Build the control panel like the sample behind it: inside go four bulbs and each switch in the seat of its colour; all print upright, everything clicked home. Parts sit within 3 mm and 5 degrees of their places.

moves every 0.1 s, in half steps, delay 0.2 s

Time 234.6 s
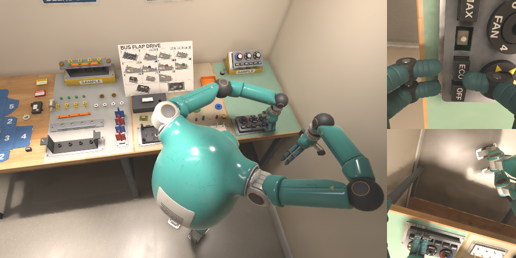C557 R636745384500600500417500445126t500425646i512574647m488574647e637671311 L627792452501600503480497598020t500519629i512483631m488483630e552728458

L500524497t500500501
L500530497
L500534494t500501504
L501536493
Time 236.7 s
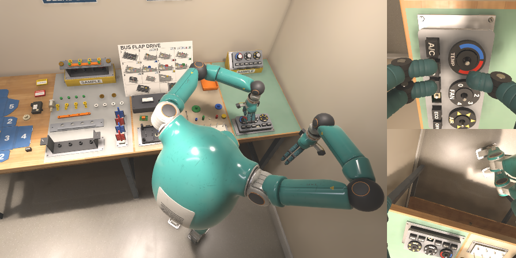C557 R636745384500600500417500445126t500425646i512574647m488574647e637671310 L594782458502600497486504599027t500523630i512479631m488479631e521723482

L395506521495506503500
L397504520496504502500
L397504520494504500500
L399504520494506500500
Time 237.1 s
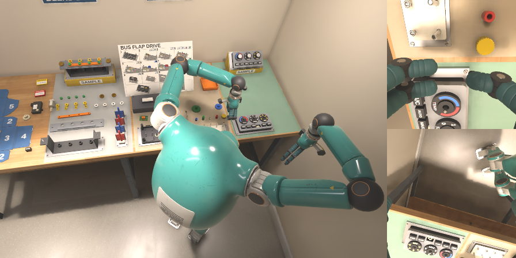C557 R636745384500600500417500445126t500425646i512574647m488574647e637671311 L571782462502600494490506599027t500523630i512479631m488479631e499723488

L408504519496506502500
L425502515496506502500
L443502512496504502500
L462502507497504503500
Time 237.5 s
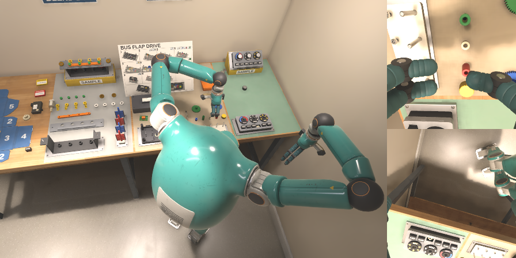C557 R636745384500600500417500445126t500425646i512574647m488574647e637671311 L549783467501600491494509599027t500523630i512479631m488479631e475721488

L485502503499502502500
hold
hold
hold
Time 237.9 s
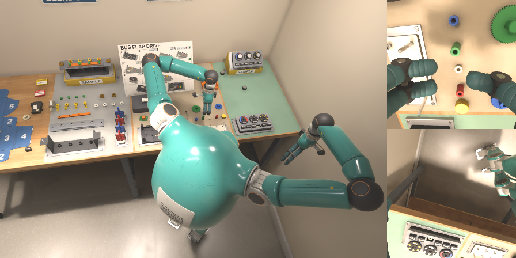C557 R636745384500600500417500445126t500425646i512574647m488574647e637671311 L540783468500599489497511599027t500523630i512479631m488479631e467720486

B499501505
B497505518
B493509536
L496500502 B490512552
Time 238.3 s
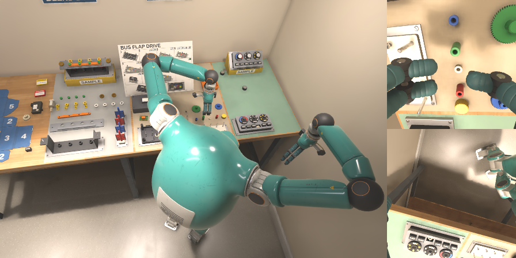C557 R636745384500600500417500444126t500425646i512574647m488574647e637671311 L540783468500599489496511599027t500523630i512479631m488479631e466720486

B488514560
B489514559
B490512551
B493508536
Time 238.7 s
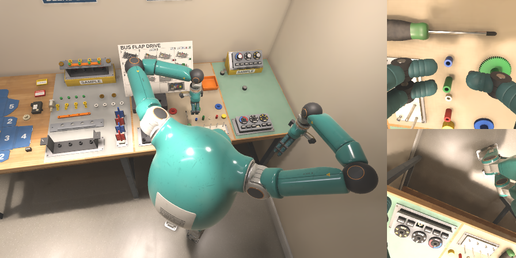C557 R626745398500600500426500433126t500425646i512574647m488574647e638671326 L520783468502599489482511598027t500523630i512479631m488479631e444720475

B497504518
B499503511
B498506522
B495511540
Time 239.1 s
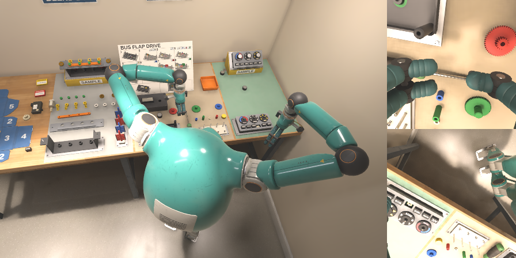C557 R617745408500600500434500425126t500425646i512574647m488574647e637671338 L503783465503599490471511595027t500523630i512479631m488479631e428720464

B493516554
B492518560
B492517557
B494513546
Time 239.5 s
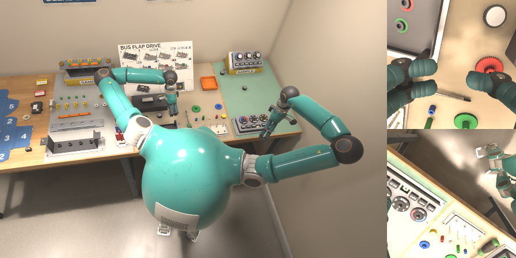C557 R608745418500600500442500419126t500425646i512574647m488574647e635671350 L489783463504599490461511592027t500523630i512479631m488479631e413720453

B496508529
hold
hold
hold
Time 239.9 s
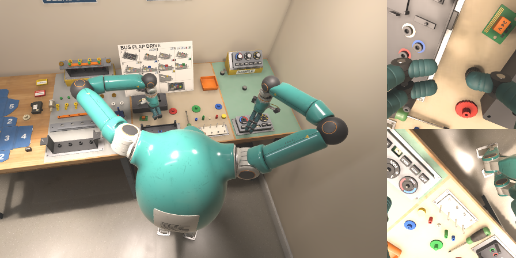C557 R593745428500600500454500411126t500425646i512574647m488574647e630671365 L469783456506599491449511585027t500523630i512479631m488479631e396720436

hold
hold
L480488493500502500500
L461476488500504500500
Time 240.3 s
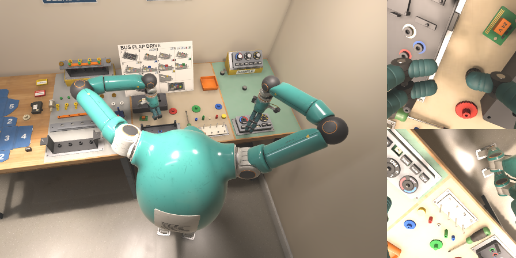C557 R594745429500600500454500411126t500425646i512574647m488574647e630671365 L470783457506599490449511585027t500523630i512479631m488479631e396720437

L439466482500506500500
L422462478500506500500
L409458478500506500500
L402458477
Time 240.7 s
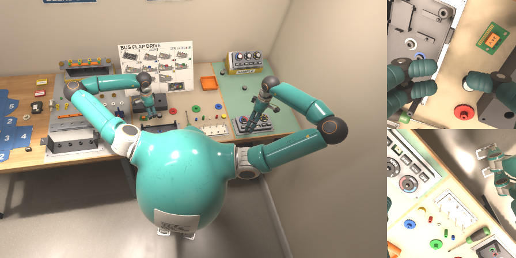C557 R594745429500600500454500411126t500425646i512574647m488574647e630671365 L462779454505599491451511587027t500523630i512479631m488479631e390716430

L397462476498504499500
L397466479498506499500
L396470480499506502500
L393474478499506502500
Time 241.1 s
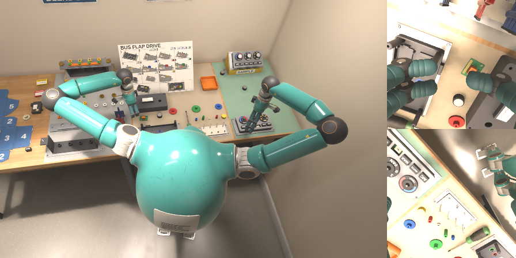C557 R594745428500600500454500411126t500425646i512574647m488574647e630671365 L440770449506599491454511588027t500523630i512479631m488479631e379705408

L392478479500506500500
L392482479500506500500
L392486476e508472428
L390488475500506500500e508480438
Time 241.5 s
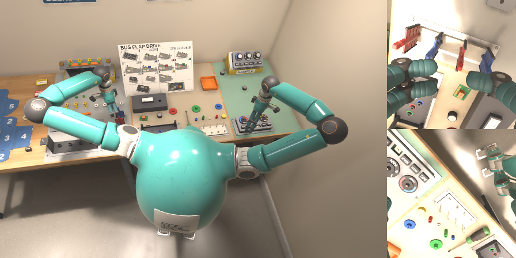C557 R594745428500600500454500411126t500425646i512574647m488574647e630671365 L417764444505599490458511590027t500523630i512479631m488479631e377694387

L392492476
L391496474500506503500
L391502471499506502500
L394502471500506500500
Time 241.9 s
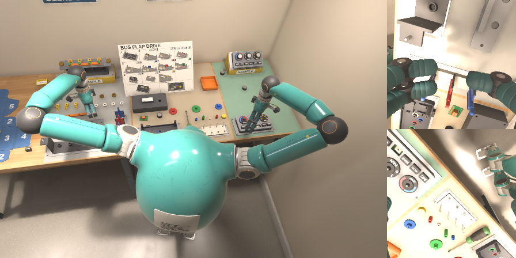C557 R594745428500600500454500411126t500425646i512574647m488574647e630670365 L394761439505599490461511592027t500523630i512479631m488479631e379688373

L394506468502506501500
L393510465500506503500e502504486
L396514462499506502500
L397520460500506500500
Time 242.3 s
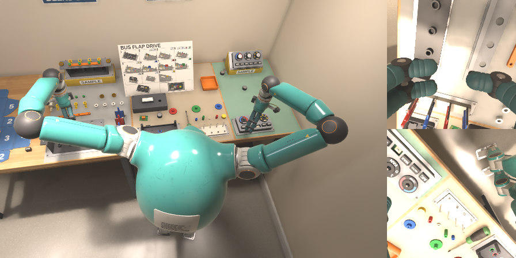C557 R594745429500600500454500411126t500425646i512574647m488574647e630670365 L370762432505599490465511593027t500523630i512479631m488479631e381686367

L400524457502506501500
L404530455
L408538454499506502500
L409546452499506502500
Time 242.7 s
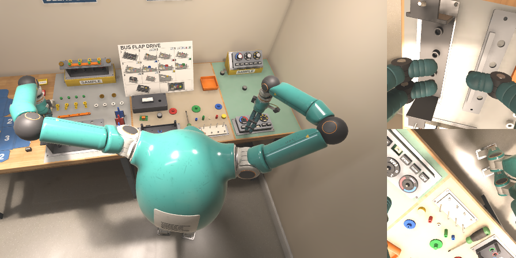C557 R594745429500600500454500411126t500425646i512574647m488574647e630671365 L348766423504599490469511595027t500523630i512479631m488479631e380688367

L414554453502506501500
L421562454502506501500
L433566462
L445566469499504502500
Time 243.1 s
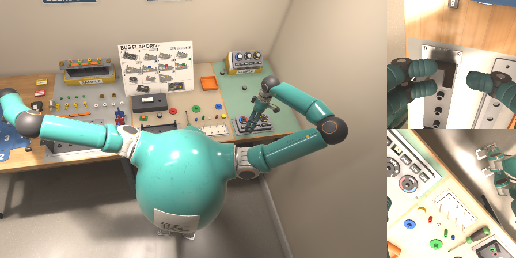C557 R594745429500600500454500411126t500425646i512574647m488574647e630671365 L328776413504599490473511596027t500523630i512479631m488479631e378692372

L458558478499506502500
L472544487500506500500
L485524496502504501500
hold
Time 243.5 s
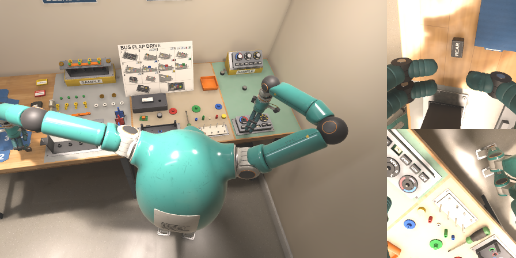C557 R594745429500600500454500411126t500425646i512574647m488574647e630671365 L316790406503599489476511597027t500523630i512479631m488479631e375700383

hold
hold
L502522501
L502542501
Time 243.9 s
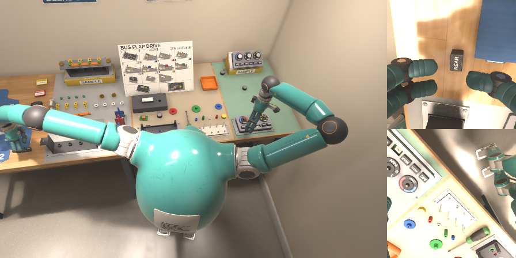C557 R594745428500600500454500411126t500425646i512574647m488574647e630671365 L314793405503599490478510597027t500523630i512479631m488479631e374702386

L502548501499498502500
L501542498
L501526498
L500508500500500500500
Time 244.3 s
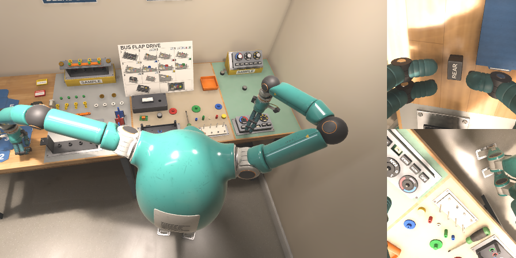C557 R594745429500600500454500411126t500425646i512574647m488574647e630671365 L314800406502599489477511597027t500523630i512479631m488479631e374705389

L500500500
Lt500496500i500504500m500504500
Lt500495500i500505500m500505500
Li500505500m500505500
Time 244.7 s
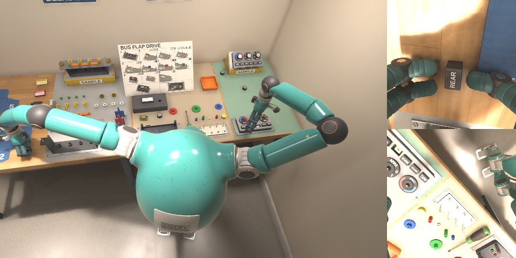C557 R594745428500600500454500411126t500425646i512574647m488574647e630671365 L314803406502599489477511597027t500523630i512479631m488479631e374707391

Lt500497500i500505500m500505500
Lt500497500i500505500m500505500
Lt500497500i500505500m500505500
Lt500501500i500505500m500505500
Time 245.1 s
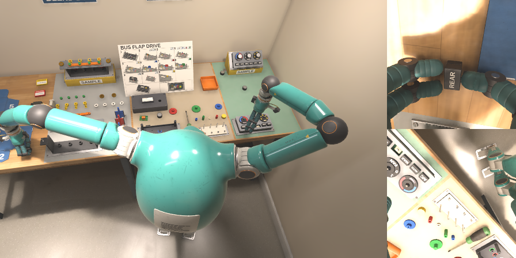C557 R594745428500600500454500411126t500425646i512574647m488574647e630671365 L314803406502599489477511597016t500518630i512485631m488485631e374707391

Lt500499498i500501499m500501499
Lt500497497i500502498m500501498
Lt500494497i500502498m500502498
Li500503498
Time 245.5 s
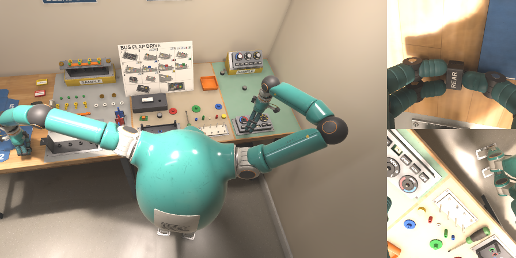C557 R594745428500600500454500411126t500425646i512574647m488574647e630671365 L314803406502599489477511597014t500518630i512487631m488487631e374707391

Lt500495498i500504498m500504499
Lt500495498
hold
Lm500504498
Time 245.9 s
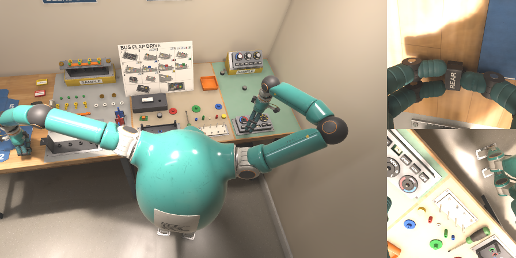C557 R594745428500600500454500411126t500425646i512574647m488574647e630671365 L314803406502599489477511597012t500516629i512487630m488487630e374707391

L500498500
L500486500
L502470501500502500500
L503454503500510500500
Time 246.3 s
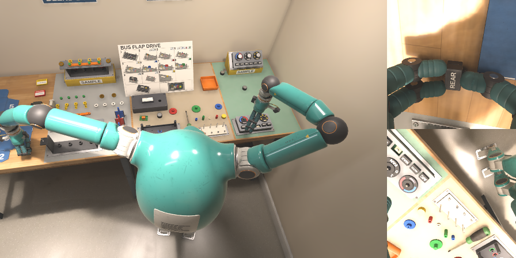C557 R594745429500600500454500411126t500425646i512574647m488574647e630671365 L314803406502599489477511597012t500516629i512487630m488487630e374707391

L506438505500520500500
L519422511498526499500
L536412520497530500500e515446442
L555416531499530502500
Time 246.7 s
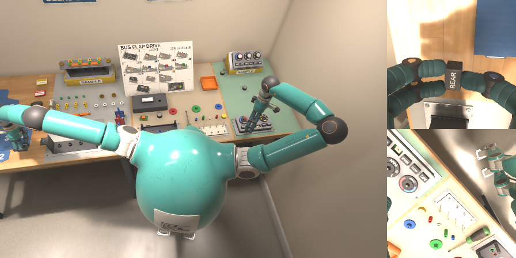C557 R594745429500600500454500411126t500425646i512574647m488574647e630671365 L315791406501599489487511599012t500516629i512487630m488487630e374701385

L570426538499530502500
L582442546500532500500
L589454547500532500500
L593464548499530502500
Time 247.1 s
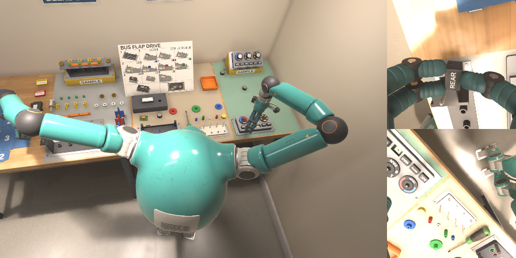C557 R594745428500600500454500411126t500425646i512574647m488574647e630670365 L328774413497599488510512599012t500516629i512487630m488487630e378690372

L596470547497530500500
L601478548498530499500
L601484548500530500500
L600488546500530500500e497504503
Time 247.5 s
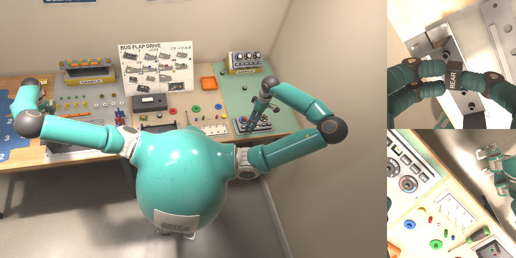C557 R594745428500600500454500411126t500425646i512574647m488574647e630670365 L348766424492599488532514594012t500516629i512487630m488487630e382684367

L603492543500530500500e494510510
L604496544500532500500e492512519
L603498543500532500500
L604500541500530500500
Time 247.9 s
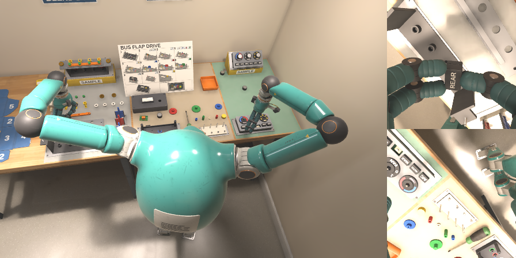C557 R594745428500600500454500411126t500425646i512574647m488574647e630670365 L371764434489599490552515584012t500516629i512487630m488487630e382684368

L605504539500530500500
L607506535500530500500
L605508534500530500500
L606510532500530500500
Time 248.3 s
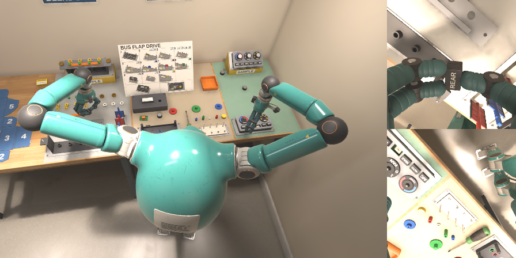C557 R594745428500600500454500411126t500425646i512574647m488574647e630671365 L393764443485599493570515569012t500516629i512487630m488487630e379688376

L606510532502530501500
L608512531502532501500
L607514528502532501500
L607514525500530500500e528556610
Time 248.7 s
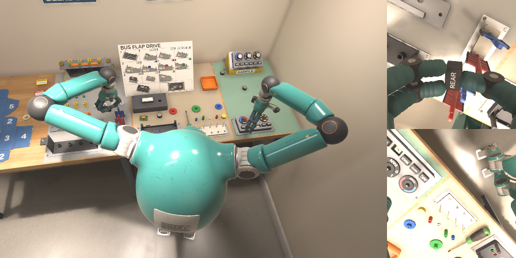C557 R594745428500600500454500411126t500425646i512574647m488574647e630671365 L417766450483598497584516552012t500516629i512487630m488487630e377698394

L607514522500530500500e543548610
L609516519502532501500e556548610
L609516519502530501500e567546604
L609518516502530501500e576542599
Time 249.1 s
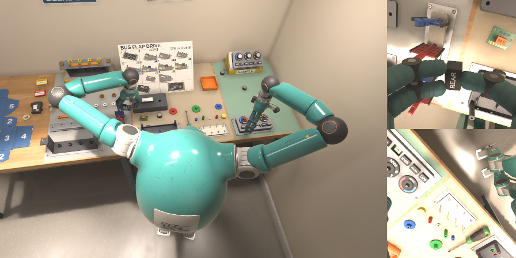C557 R594745429500600500454500411126t500425646i512574647m488574647e630671365 L440769455482598502594517531012t500516629i512487630m488487630e383710418

L609516516503530500500e585522588
L609518514500532500500e590510579
L611512515502532501500e597504569
L611512515503530500500e599492560
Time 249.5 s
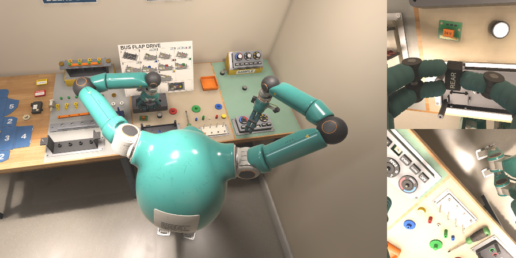C557 R594745429500600500454500411126t500425646i512574647m488574647e630671365 L464773459482598507598518509012t500516629i512487630m488487630e399718439

L606512517501530498500e599492550
L599510519500530500500e591500541
L591504519503532500500e583504529
L572502517503532500500
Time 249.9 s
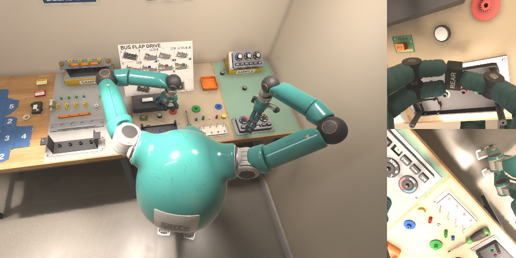C557 R594745428500600500454500411126t500425646i512574647m488574647e630671365 L488775463483598511597519486012t500516629i512487630m488487630e420717453

L551500514503528500500
L525502508501518498500
hold
L500500500
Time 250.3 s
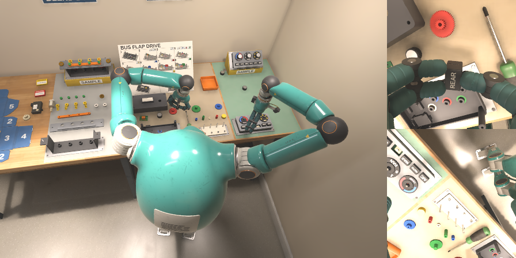C557 R594745428500600500454500411126t500425646i512574647m488574647e630671365 L502776466485598516592520466012t500516629i512487630m488487630e435718458

hold
B500499499
B500496495
B500490487
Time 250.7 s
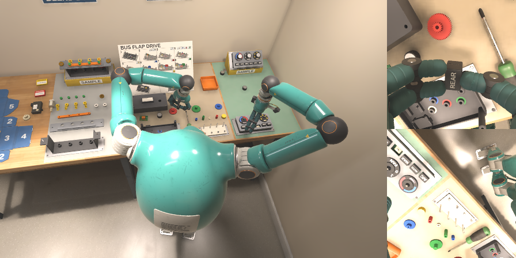C557 R594745428500600500454500411126t500425646i512574647m488574647e630671365 L502776466486598517592519465012t500516629i512487630m488487630e436718458

B501483477
B501476469
B501471463
B500468458
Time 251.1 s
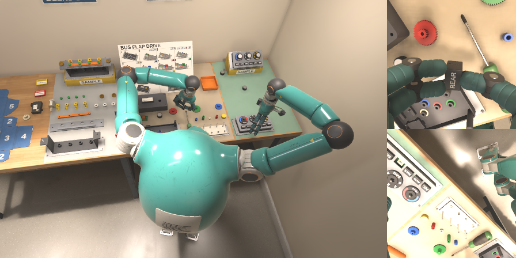C557 R601745424500600500449500414126t500425646i512574647m488574647e634671360 L512776466487598517590519460012t500516629i512487630m488487630e443718460

B500467456
B500467456
B501469460
B501473465
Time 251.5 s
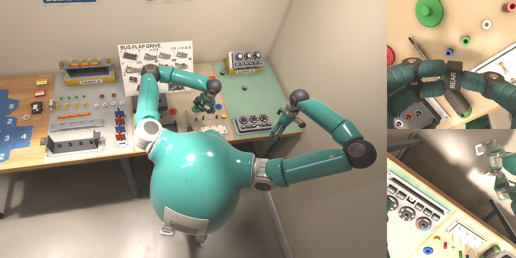C557 R622745410500600500439500421126t500425646i512574647m488574647e646671344 L539776463489598519584519449012t500516629i512487630m488487630e468718466

B500478471
B500484478
B500491488
hold
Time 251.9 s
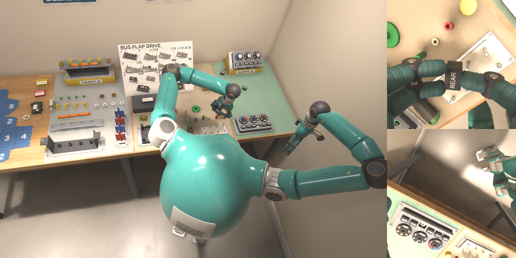C557 R638745397500600500431500427126t500425646i512574647m488574647e655671328 L560776459491598520578519441012t500516629i512487630m488487630e492718468

hold
hold
hold
hold
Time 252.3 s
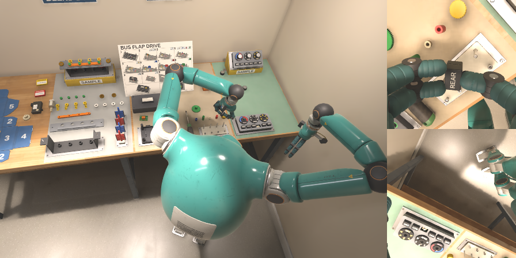C557 R639745396500600500430500428126t500425646i512574647m488574647e656671324 L562776458492598520578519440012t500516629i512487630m488487630e496718469

hold
hold
hold
L518500500500512500500
L541500498500522500500
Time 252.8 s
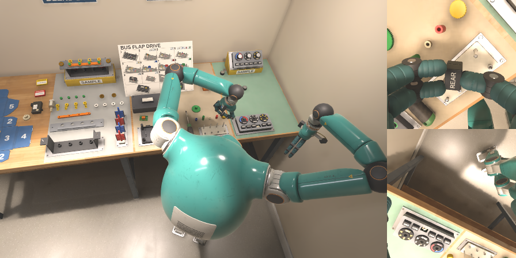C557 R639745396500600500430500428126t500425646i512574647m488574647e656671325 L562776458492598520578519440012t500516629i512487630m488487630e496718469

L561504496500526500500
L574508497500526500500
L586510497500526500500
L595514496501526498500
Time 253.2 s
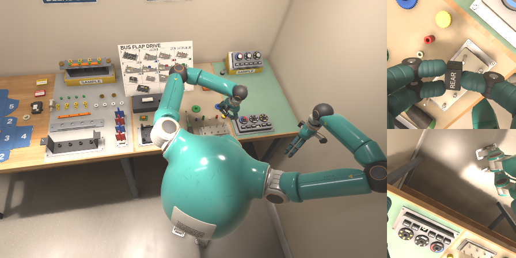C557 R639745396500600500430500428126t500425646i512574647m488574647e656671325 L570776458494598521569519431012t500516629i512487630m488487630e502719468

L596520495501526498500
L596524495501528498500
L593528495500528500500t500496498i500505498m500505497
L590532495500526500500
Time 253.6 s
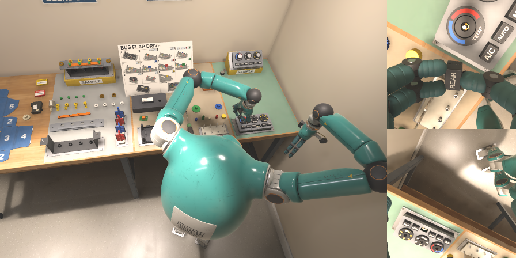C557 R639745396500600500430500428126t500425646i512574647m488574647e656671325 L590779457498598522554519418012t500516629i512487630m488487630e519720463

L584532497501526498500
L571528497500526497500
L554524498500526497500
L540520500501524498500
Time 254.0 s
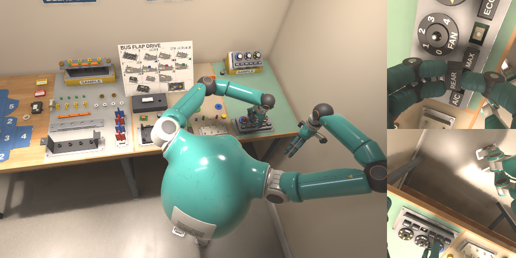C557 R639745396500600500430500428126t500425646i512574647m488574647e656671325 L609786456502598522537520409012t500517629i512488630m488488630e535724455

L521510500501516498500
hold
hold
hold
